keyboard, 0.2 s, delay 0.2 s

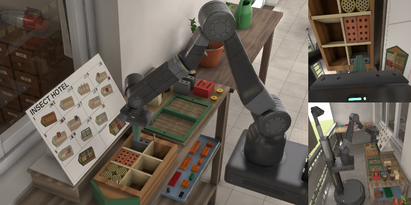R -68 1039 1248, 0 100 0, -90 0 44, 0. Base. Camera 1995, 0 58 82, 100 0 0

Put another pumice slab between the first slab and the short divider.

> f1
